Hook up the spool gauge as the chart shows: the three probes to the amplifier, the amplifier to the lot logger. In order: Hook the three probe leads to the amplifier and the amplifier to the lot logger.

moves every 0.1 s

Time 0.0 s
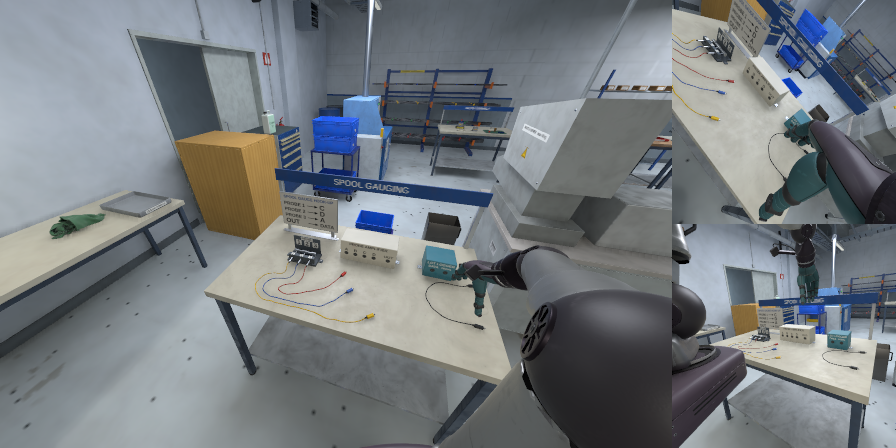C534 R588624351500600500497500600096t515488623i521606624m504606625r487607622l472604602e540536263

R500500499
R500502499
R500507499e500508500
R500515499e500516500
R500524499e500523500
R500530499e502525502
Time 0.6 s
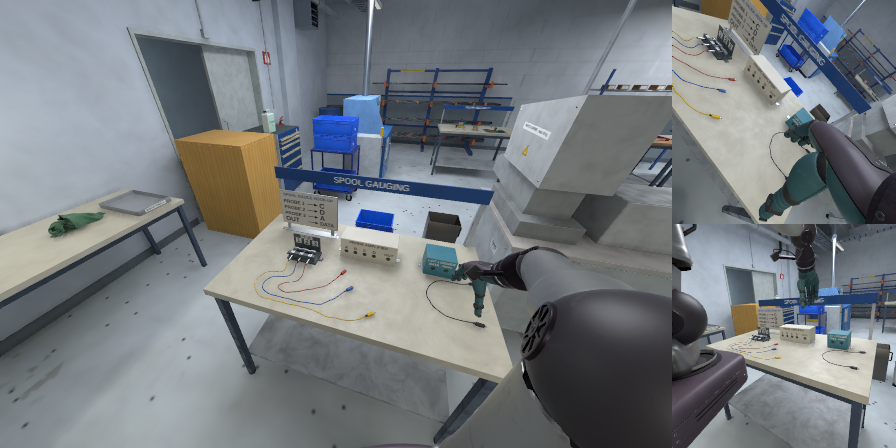C534 R588625351500600500497500600096t515488623i521606624m504606625r487607622l472604602e541536263

R500529499e502525501
R501527500e501525501
R501524499e500525500
R500524499e500525500
R500523499e499525499
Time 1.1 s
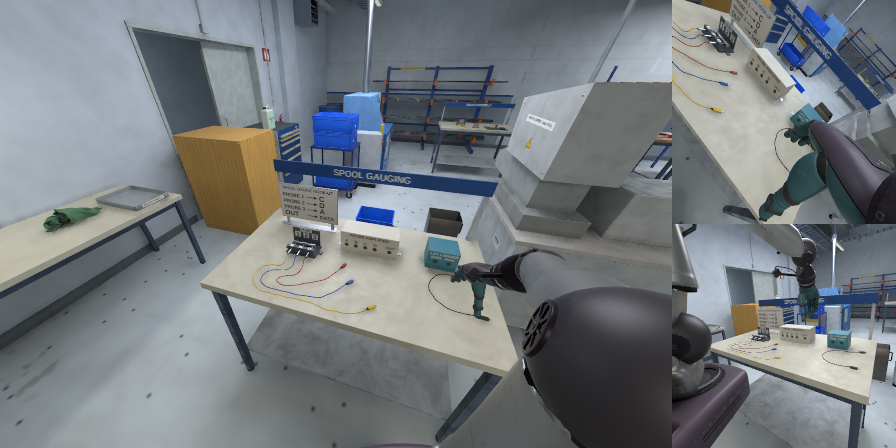C534 R588626351500600500497500600096t515488623i521606624m504606625r487607622l472604602e541536263

R500524499e500525500
R500524499e500525500
R500522499e499524499
R500516499e497523498
hold
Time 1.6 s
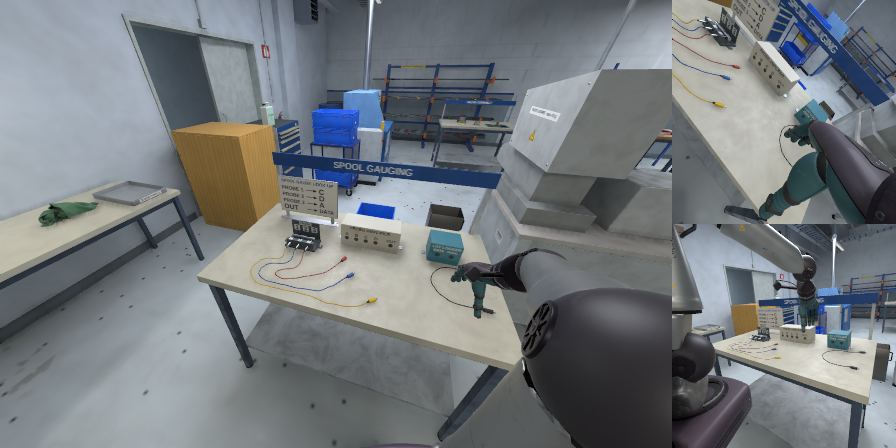C534 R588626351500600500497500600096t515488623i521606624m504606625r487607622l472604602e541537263

hold
hold
hold
hold
hold
B501499500
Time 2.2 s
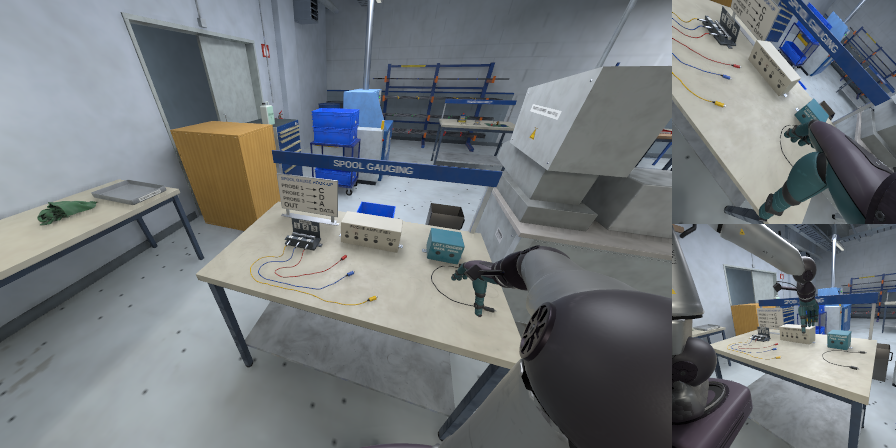C534 R588624351500600500497500600096t515488623i521606624m504606625r487607622l472604602e540536263

B508496500
B520489500
B533482500
B544477500
B550474500
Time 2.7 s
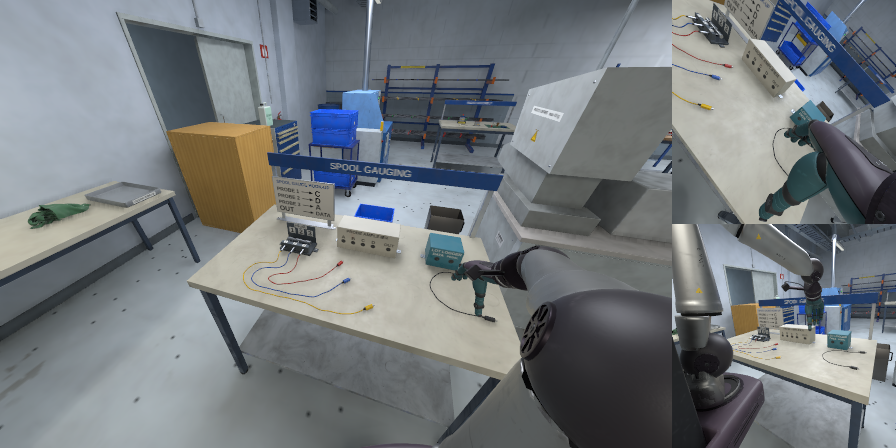C534 R588624351500600500497500600096t515488623i521606624m504606625r487607622l472604602e542536266

B551472499
B549474499
B543477500
B533482500
B520489500
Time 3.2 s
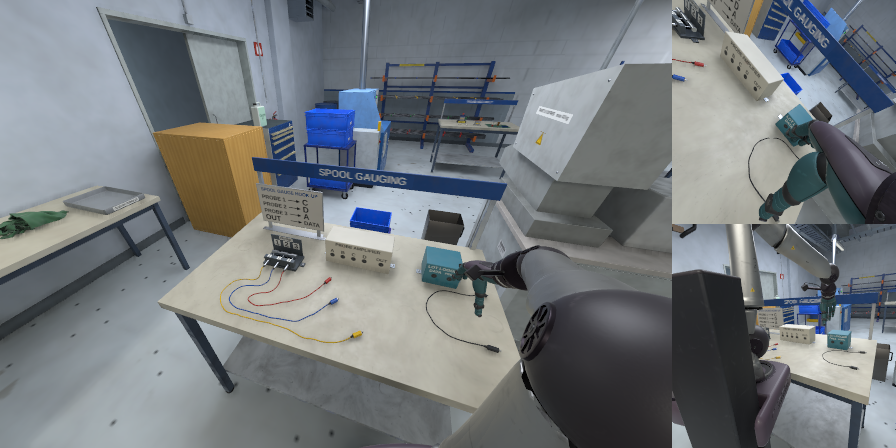C534 R588625350500600500497500600096t515488623i521606624m504606625r487607622l472604602e540536261

B508496500
hold
hold
hold
hold
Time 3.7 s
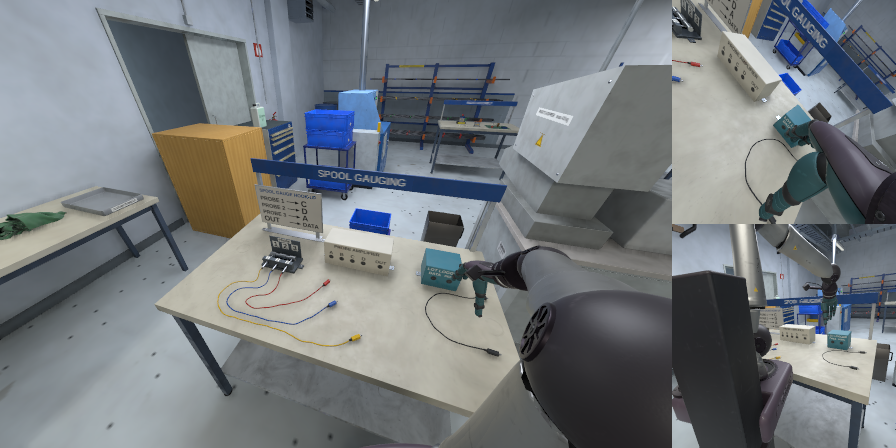C534 R588624351500600500497500600096t515488623i521606624m504606625r487607622l472604602e540536263

hold
hold
hold
Rm500498500
Ri498500500m500481499r500489501l500498501
Ri496500500m500456485r500458494l502476507
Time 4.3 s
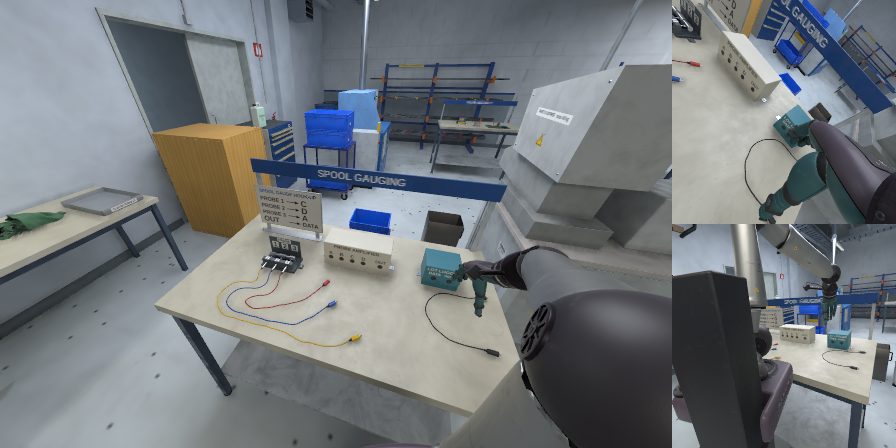C534 R588624351500600500497500600096t515488623i520606624m504595625r487600622l472603603e540536263

Ri495500500m502444462r502436467l506446496
Rm502458456r503448447l507438468
Ri498500500m502482468r502476456l504462454
Rl502488462
Rm500499494l500500484
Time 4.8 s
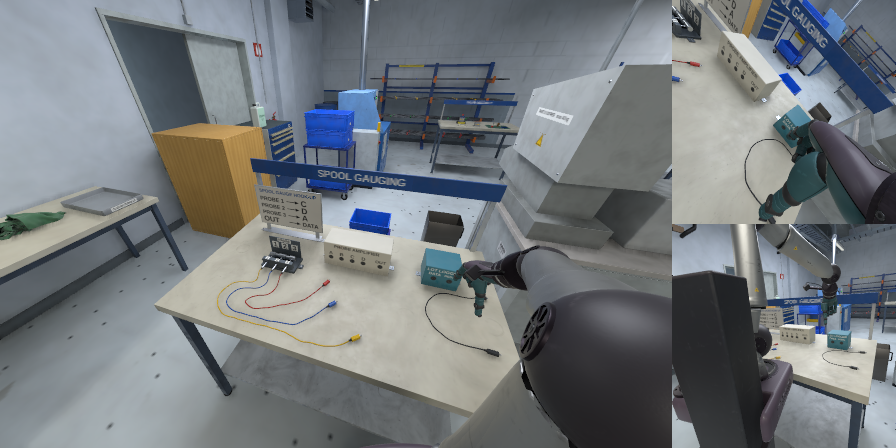C534 R588624351500600500497500600072t515488623i516605624m506544578r490540571l478539563e540536263

Rt500501500i500499500m500500496r500501495l501500494
R509505505t500512501i500489501
R522512514500501501500t500514501i500488501m500500498
R536520523500502503500t500514499i499485495
R544525529500503503500t500511493i500486488
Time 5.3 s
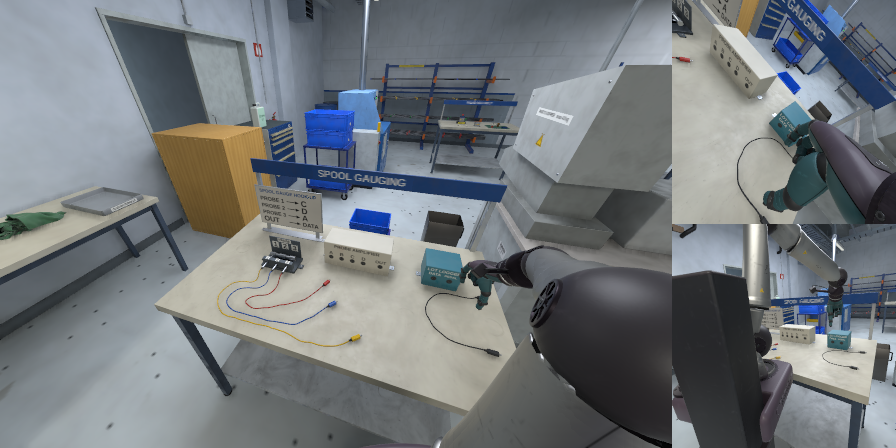C534 R596629356498600500498500600047t515503624i515588623m506544574r490540566l479539559e547537269

R548527531500504503500t500513485i500486483
R549528531501504503500t500510485i501489488
R549528531501503503500t501511489i501490494
R549529531501503503500t501509496i500497500
R549529531501503503500t501508497i501495498m500500499r500500498l500501499
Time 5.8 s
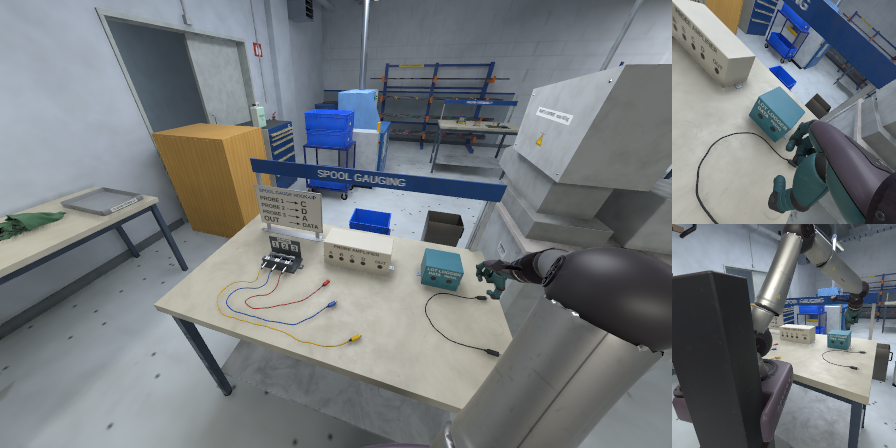C534 R618642371492600500504500600022t516521607i516573608m506544574r490540566l479539559e568547286

R548529531501504503500t501504499i501496500m501500500r500499500l500500501
R547530530501504503500t500501499l500500501
R546532530501504503500m500500501r500500501
R545535529501503503500t500501500i500499500
R543538527501503503500t500508498i501491496m500500498r500501498l500500498
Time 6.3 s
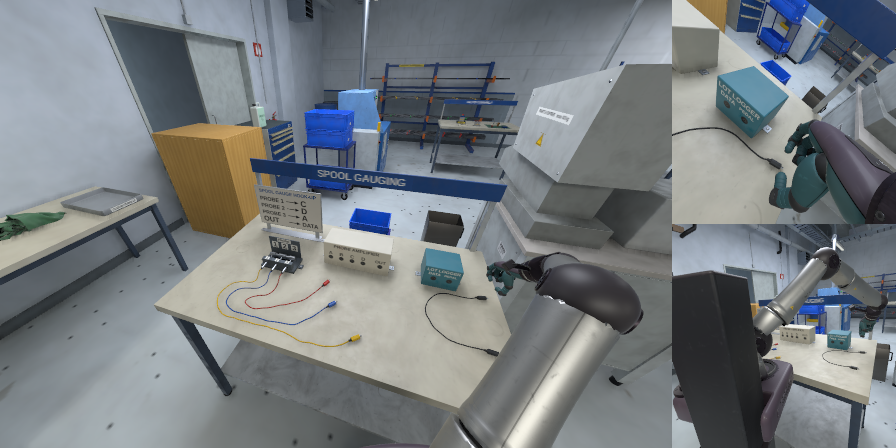C534 R639657385487599501509500600017t517524606i517568608m506544575r490540566l479539560e586567301

R538543524501503503500t501501500i500499499m500500499r500500499l501500500
R532547521501503503500t500500501i499502500m500500501
R524544516501503502500t500498501i499505502m500500501r500500501l500500501
R518536512501502501500
R510522507
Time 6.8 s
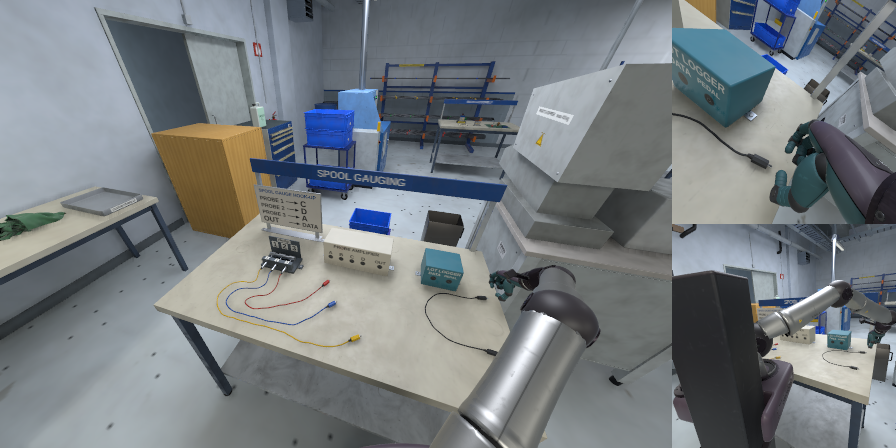C534 R651676393483598502512501599015t517526606i517568608m506544574r490540566l478539560e598592309

R504510502501501500500
R501502500
hold
hold
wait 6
R498498498
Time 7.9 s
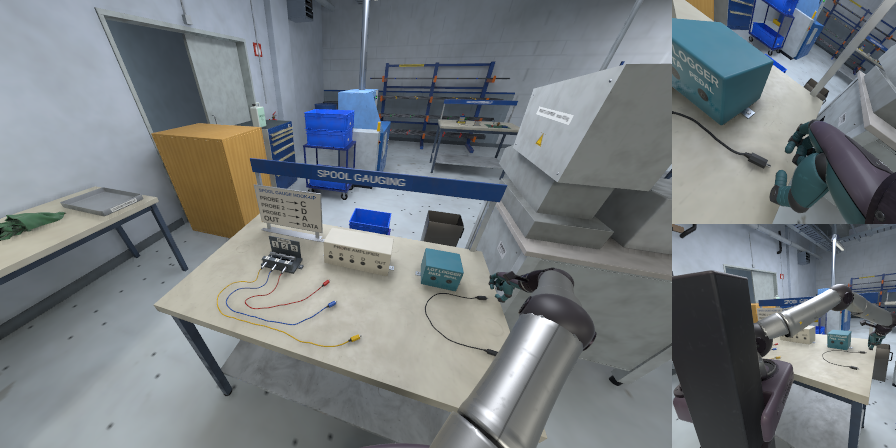C534 R652678393483598502513500599015t517526606i517568608m506544574r490540566l478539560e599596310

hold
hold
hold
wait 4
R492501500500499500500
R484505501500498500500
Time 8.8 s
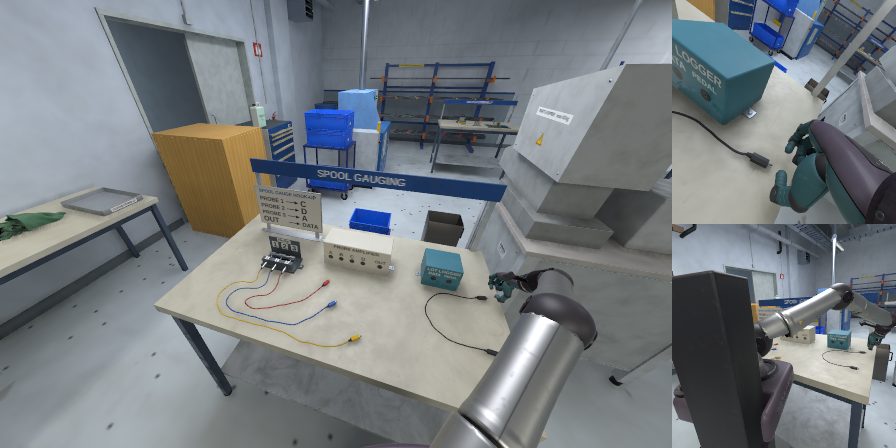C534 R651678393483598502512500599015t517526606i517568608m506544574r490540566l478539560e599595310

R479510502
R479515502500498500500
R485517501
R492518500t501505500i501495500
R497515499
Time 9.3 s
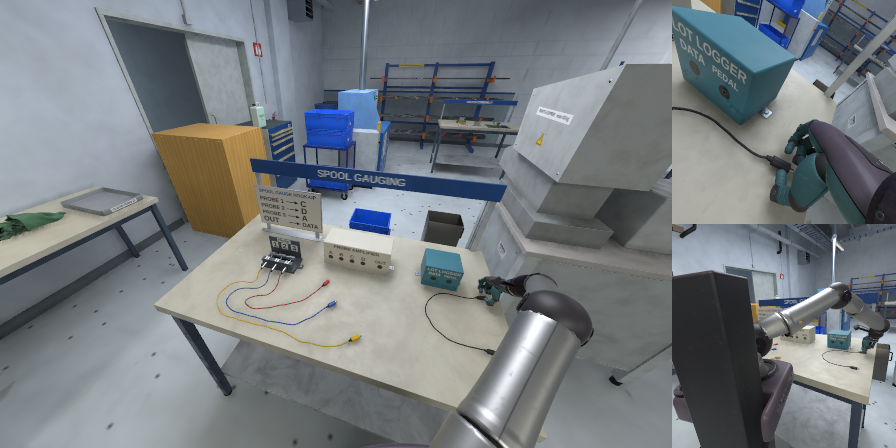C534 R644685394482598502510500599014t517526606i517568608m506544574r490540566l478539560e598594311

R499511499i501495500
Rt500502500i500495500
R499502499i500495500
Rt500501500i500495500
R499499499t500503500i501495500
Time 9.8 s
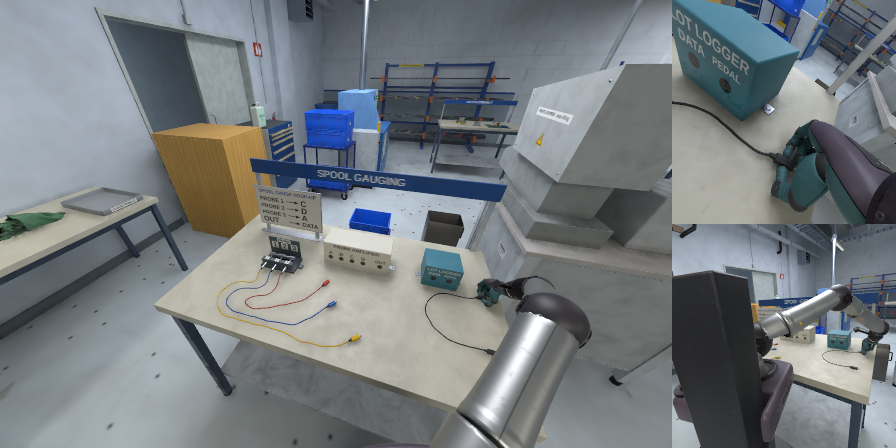C534 R644688394482598502510500599005t518531607i518559608m507544574r490540566l478539560e598596311

Rt501503498i501496498
Rt501512494i502489493m500500498r500500498l501501498
Rt502520488i504482487m500500497r500500497
Rt503522487i505480486m500500497l501500497
Rt503523487i505479486m500500497r500500497l501500497
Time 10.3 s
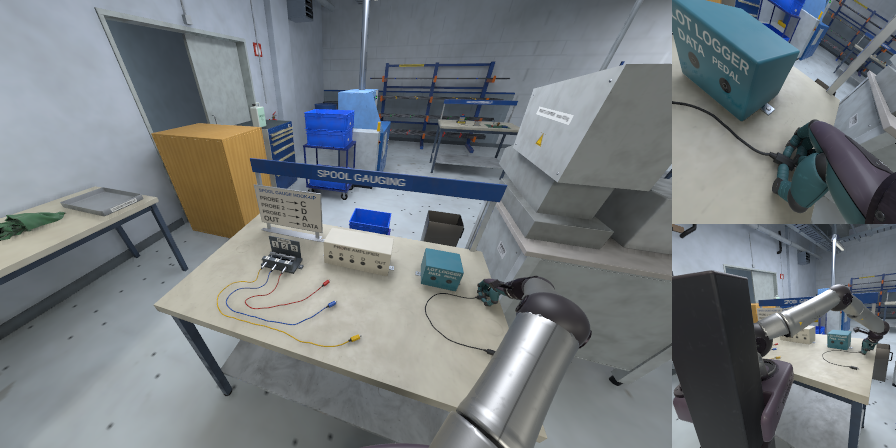C534 R644688394482598502510500599002t518534605i518558607m507544571r490540563l479540557e598596311

R499497499m500500497r500500497
R499490498m500500497r500500497l500500498
R498480496i505478485m500500497r500500497l500500498
R497467494500499500500
R495456492500498500500m500500497r500501497l500501498
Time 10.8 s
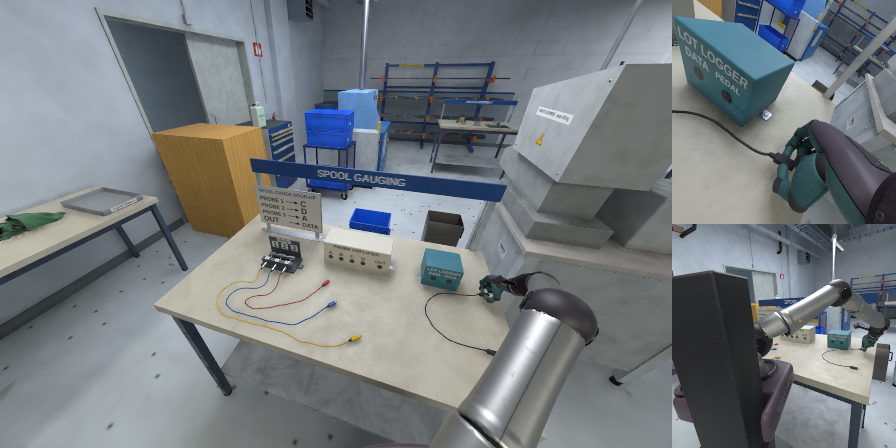C534 R644680393482598502510500600001t518534606i518558608m507544567r490540559l479540554e597591310

R490446492500495500500
R484440494500492500500i505478484m500500497l500501498
R476439497500488500500e482468494
R469442500500486500500m500501498r500501499
R460449503500485500500
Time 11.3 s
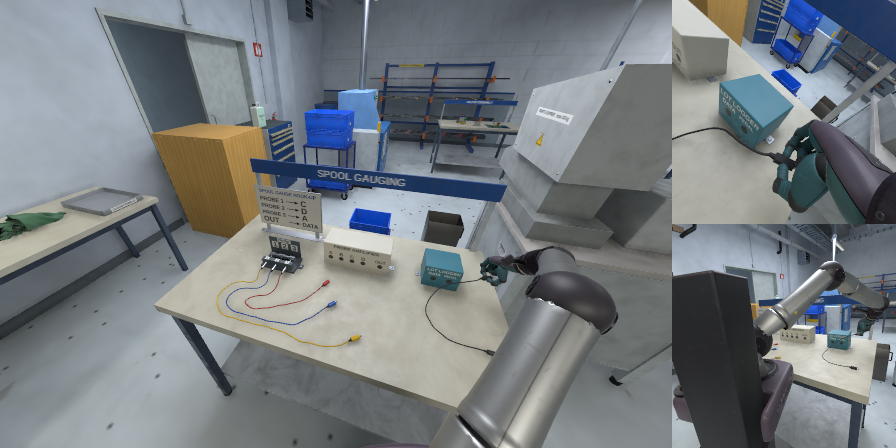C534 R635655392483599499494500600002t518534606i518558608m507544563r490541557l478541552e591576306

R453456506500485500500
R446464510500484500500r499501499l500501499
R442471512499484500500
R439479513499485501500
R437485512500485501500
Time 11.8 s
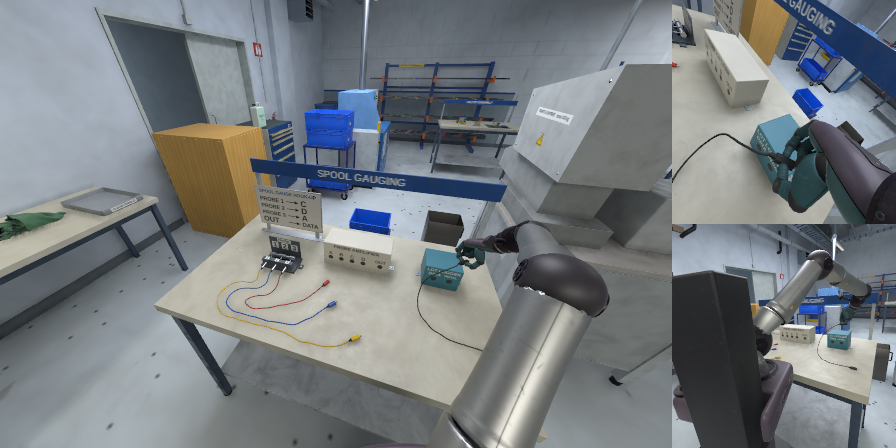C534 R613642396484599495473500596002t518534606i518558608m507545563r490542556l478542551e581566306

R435492510500485501500
R435499508500485500500
R435506506500485500500
R436512503500485500500
R437517501500485500500
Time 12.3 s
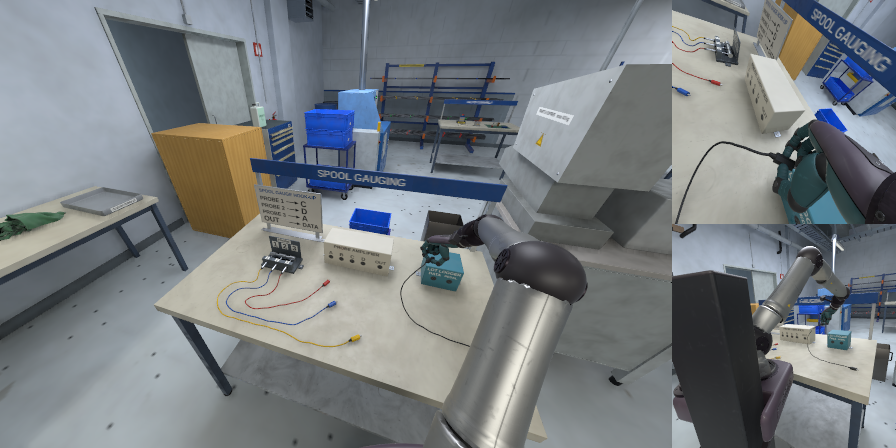C534 R582643400485599491449500586002t518534606i518558608m507545563r490542556l478542551e573562307

R439523499500486500500
R441528497500490500500e485499509
R445534495500494500500e486500508
R453541492e490503508
R461548489e497507510
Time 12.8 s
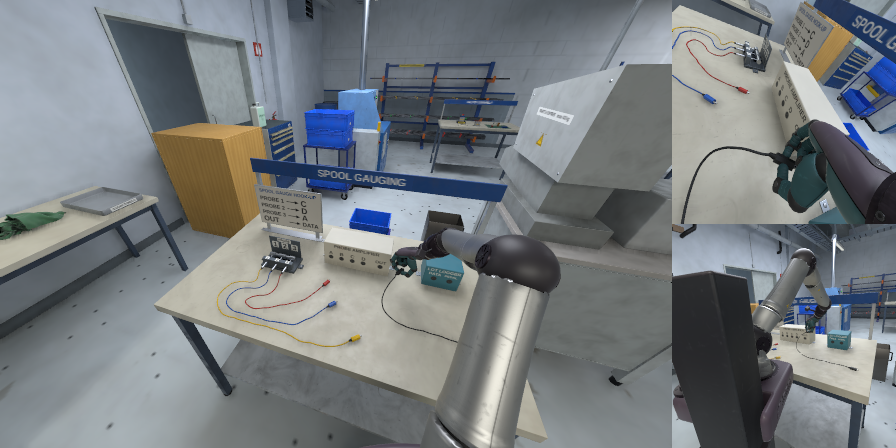C534 R557658399487598489439501579002t518534606i518558608m507545563r490542556l478542551e567561311

R472555487e504513512
R481558487e510519514
R489555489e514523515
R494549492e514524514
R497537495e511521512
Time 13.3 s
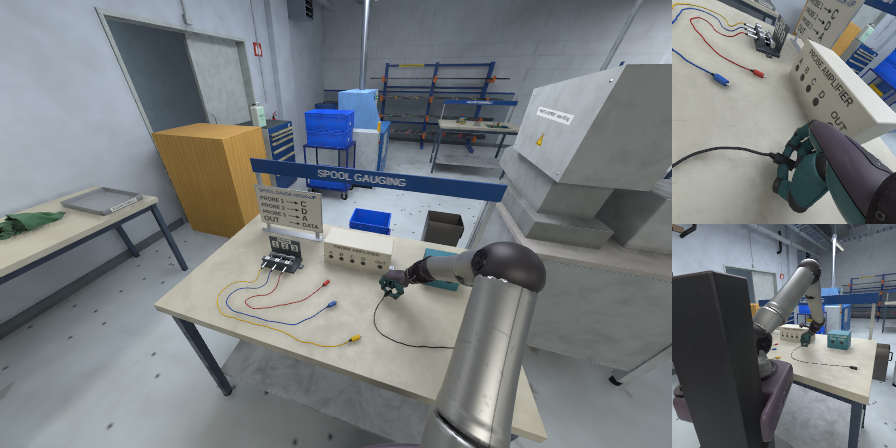C534 R550682395486598489439501579002t518534606i518558608m507545563r490542556l478542551e571569317

R499527497e508517509
R500514499e505509505
R500505499e502504503
Re500501501
hold
hold
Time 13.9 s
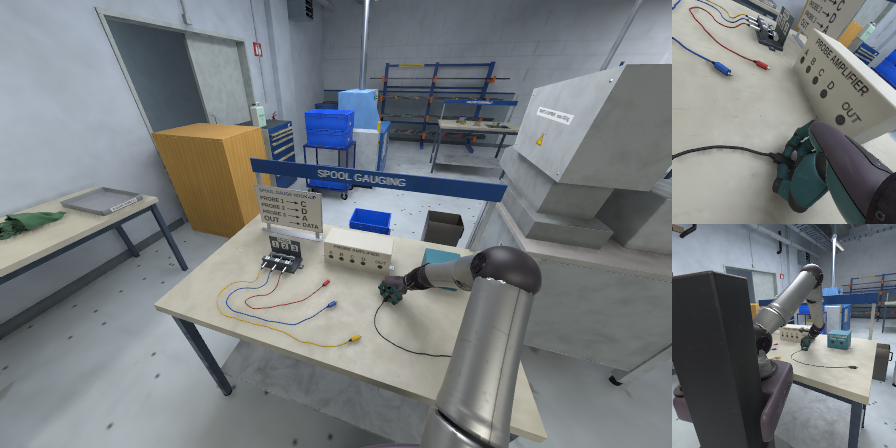C534 R550687394487598489439500579002t518534606i518558608m507545563r490542556l478542551e573573319

Rt502517491i504482488
Rt500506498i501493497
Rt500499500i500501500
Rt500496501i500503500
Rt500495501i500504499
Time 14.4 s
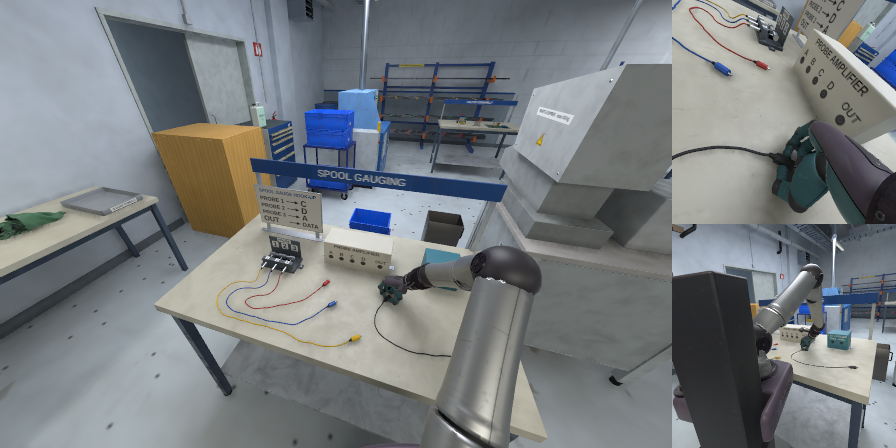C534 R550687394487598489439500579006t518531607i518561608m507545563r490542556l478542551e573573319

Rt499485499i498517498m500499505r500500503l501498504
Rt497487499i498516499m500498507r500499504l500499503
Rt499491500i499511500m500498508r500498507l501498506
Rt500497500m500500506r500500504l500499503
Rm500501504r500500504l500500503
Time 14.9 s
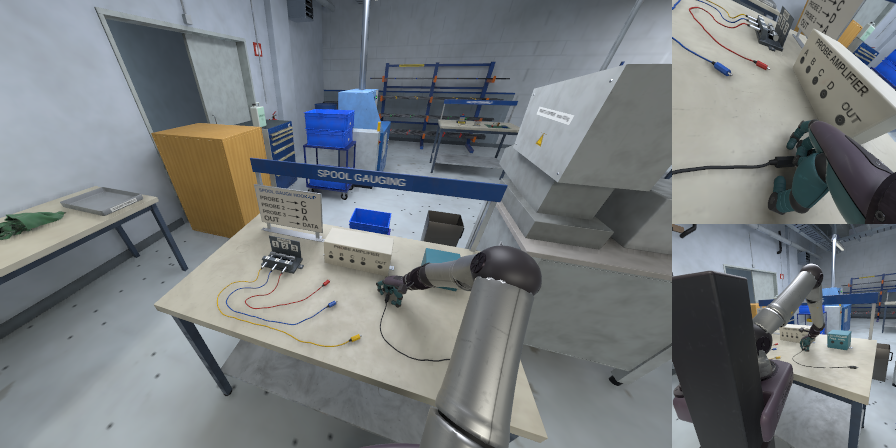C534 R550687394487598489439500579026t516518607i517576608m507543572r490541563l478539557e573573319

Rm500501503r500500502l500500502
Rr500500502
R500497499r500500502
R500493499l501500501
R499488499r500499501
R499481498
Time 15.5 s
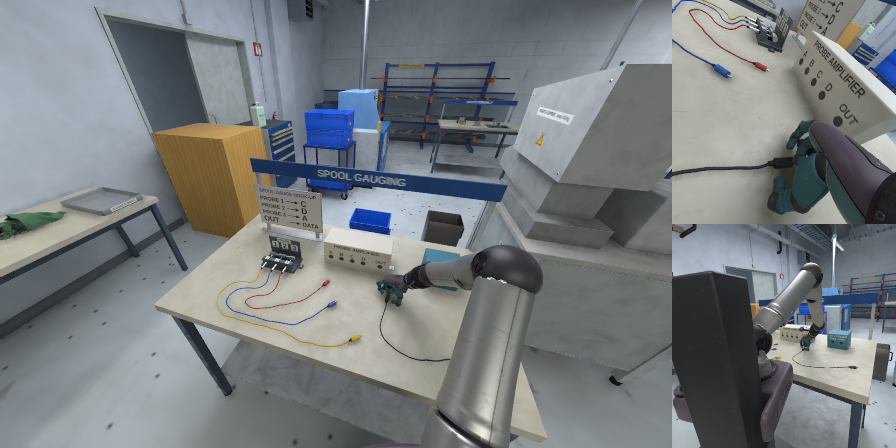C534 R550686394487599489439500579026t517518606i517576608m507544574r490541565l478540559e572572318

R499474496500501500500
R499468494500505500500
R498466493500510500500
R498467491500514500500
R498470490500515500500
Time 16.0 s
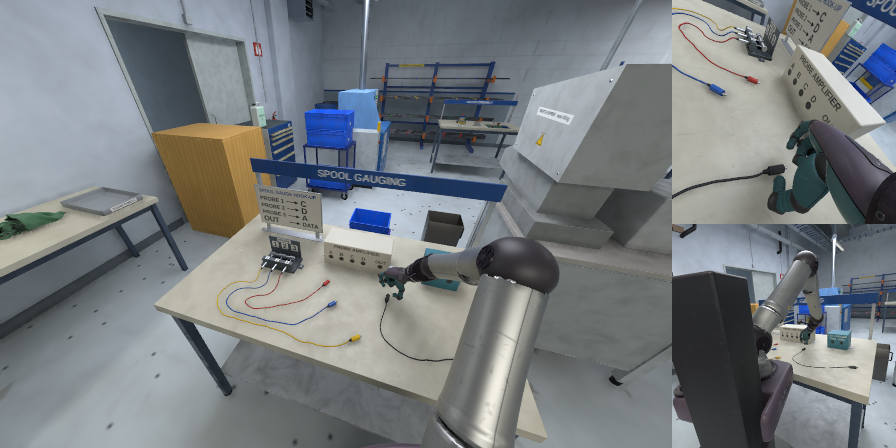C534 R549674393486599490446500584026t517518606i517576608m507544574r490540566l479540559e568562311

R498476490500513500500
R498482492500510500500
R498489495
R499495497500503500500
R500498498
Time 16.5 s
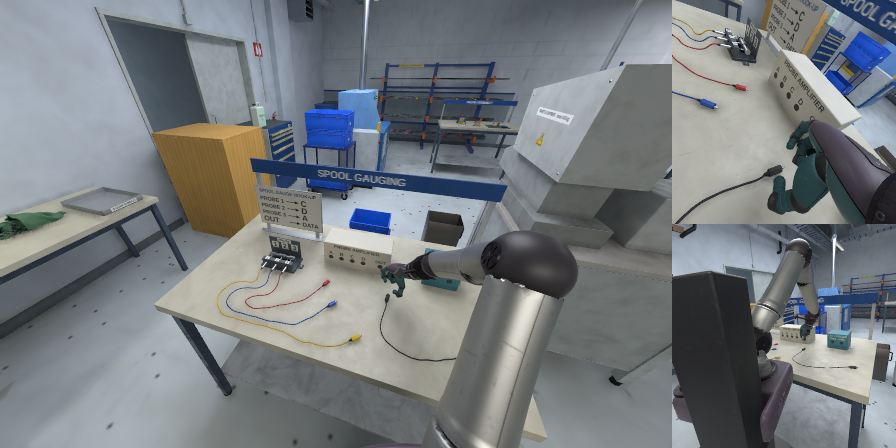C534 R548665390484599493460500592026t517518606i517576608m507544574r490540566l479540559e563555305

hold
hold
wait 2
R501500500
hold
hold
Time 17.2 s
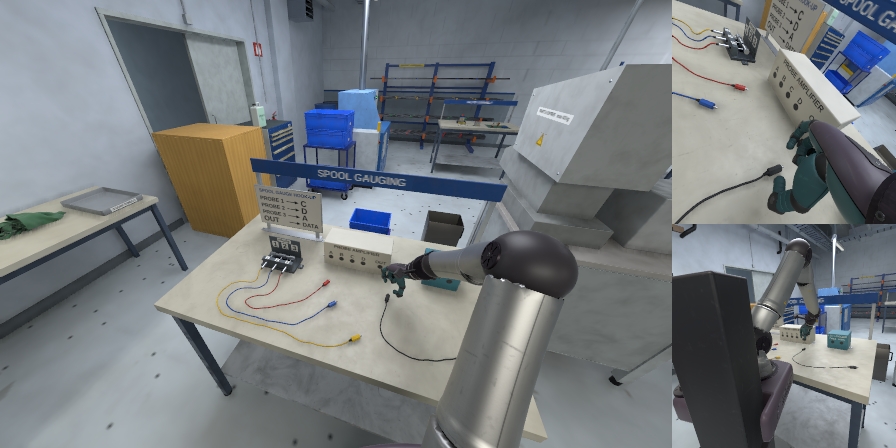C534 R549665390484598493461500592026t517518606i517576608m507544574r490540566l479540559e563555305

hold
B500501500
B503508500
B508520500
B514534500
B519545500
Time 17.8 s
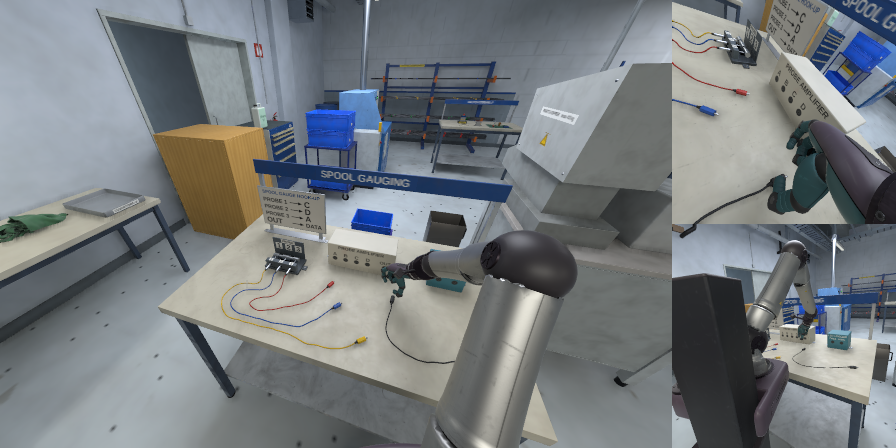C534 R548665390484598493461500592026t517518606i517576608m507544574r490540566l479540559e562555305

B522552499
B522554499
B521551500
B518544500
B514534500
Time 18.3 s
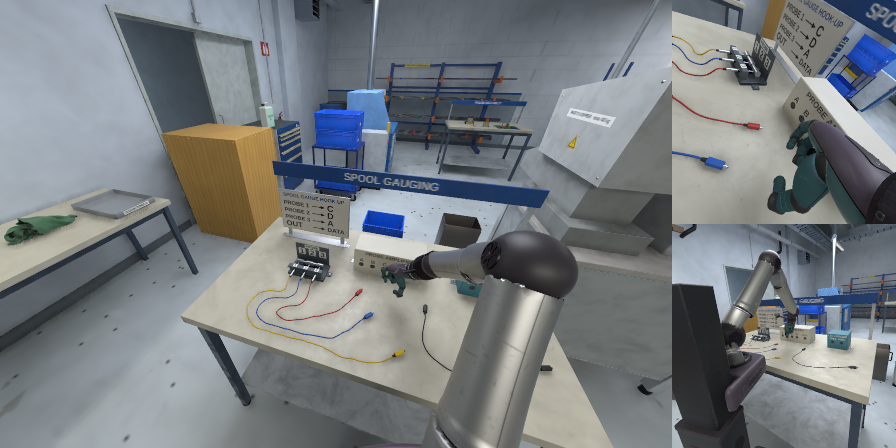C534 R549665390485599493461500592026t517518606i517576608m507544574r490540566l479540559e564555304

B508520500
B503507500
hold
hold
hold
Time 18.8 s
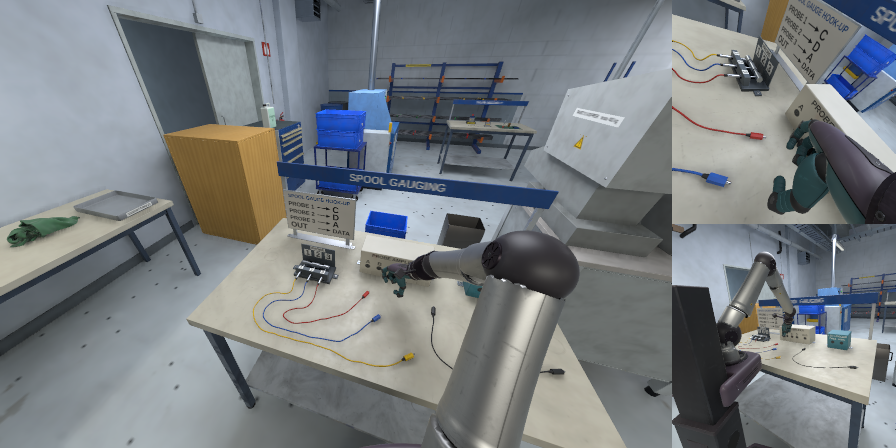C534 R549665390484598493461500592026t517518606i517576608m507544574r490540566l479540559e563555305

hold
hold
hold
R496500499497509498500t500502500i500498500
R492501500494518496500t500504500i500495500
